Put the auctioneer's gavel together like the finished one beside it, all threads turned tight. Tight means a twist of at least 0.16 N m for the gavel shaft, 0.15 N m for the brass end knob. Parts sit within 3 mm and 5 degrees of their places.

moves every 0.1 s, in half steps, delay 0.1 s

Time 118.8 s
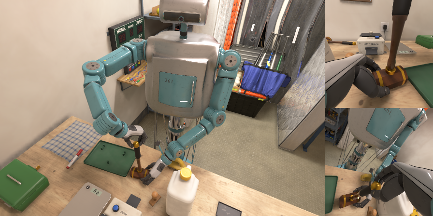C539 R469660381499600500587501549022t515529624i524566625m507566625e423597428 L476723379435574516524500597049t515487624i521423625m504422625e571664432

R498502500500610498500t501509498m500496499
R498502500498604500500t501510498
R500500502498584500500e469452538
R500502502498566500500
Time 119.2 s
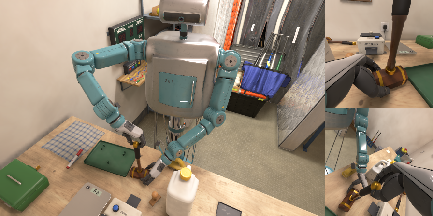C539 R469660381499600500593501464022t515528624i524566625m507566625e408592442 L476723379435574516524500597049t515487624i521423625m504422625e571664432

R500502500500560500500t501509498i499496499e507428506
R500502500500556500500
R500502502500550498500t501508498e520448494
R499502504502546498500e497496505
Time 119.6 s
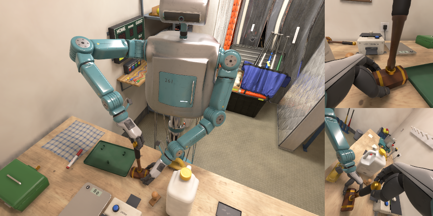C539 R469660381499600500570500428022t515528624i524566625m507566625e409577444 L476723379435574516524500597049t515487624i521423625m504422625e571664432

R500502502502546500500m499496499e481532510
R498502498500548500500e482548506
R498502498500564500500e488560499
R498502498500588500500
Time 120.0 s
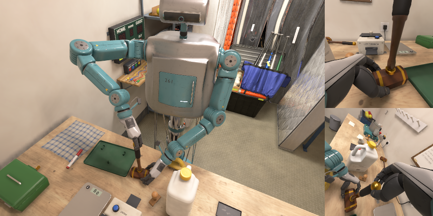C539 R469660382500600501540501408022t515528624i524566625m506566625e407580445 L476723379435574516524500597049t515487624i521423625m504422625e571664432

R498502498498604500500
R498502498498610502500e554520442
R498502500500612502500
R500502500502612500500e583510432
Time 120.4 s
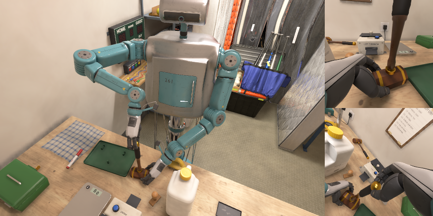C539 R469660382501600500476500403022t515528624i524566625m506566625e412589438 L476723379435574516524500597049t515487624i521423625m504422625e571664432

R500502500502612500500e585508439
R500502500500612502500
R500502502500610502500e579500458
R500502500502610500500e580484464
